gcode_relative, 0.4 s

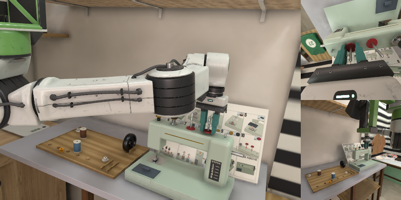R 879 -264 230, 0 0 -100, -12 99 0, 29. Base. Camera 126 -556 540, 78 57 -27, 60 -79 6

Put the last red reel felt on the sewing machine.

G91 G1 X0.1 Y0.2 Z-4.4 A0.0 B0.0 C0.0 S40.8
